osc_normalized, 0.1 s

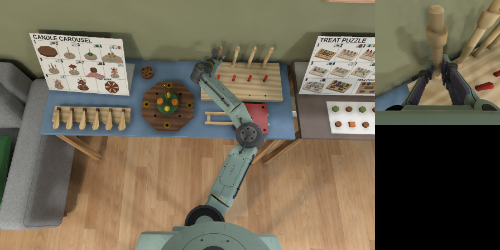R 1014 -83 93, 71 -41 -58, -50 -86 0, 17. Base. Camera 251 56 1236, 33 1 -94, 2 -100 0

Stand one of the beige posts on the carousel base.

[0.000, 0.000, 0.024, 0.000, 0.000, 0.000, 0.85, 0.000, 0.000, 0.000]
